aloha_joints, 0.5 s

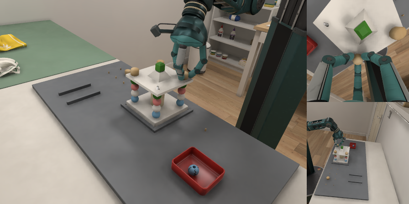R joints -42 0 109 14 -72 159, 330 260 152, 0 0 -100, -45 -89 0, 21, tips 0 -19 152, 16 9 151, -17 10 152. Torso joints 836. Base. Camera 425 835 429, -1 -83 -56, -100 -2 5
[-0.732, 0.002, 1.907, 0.252, -1.255, 2.770, 0.14, 0.000, -0.019, 0.152, 0.016, 0.009, 0.151, -0.017, 0.010, 0.152, 0.836, 0.000, 0.000, 0.000]

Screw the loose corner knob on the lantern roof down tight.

[-0.658, 0.060, 1.841, 0.521, -1.441, 2.312, 0.22, 0.000, -0.025, 0.152, 0.021, 0.013, 0.152, -0.022, 0.014, 0.152, 0.836, 0.000, 0.000, 0.000]
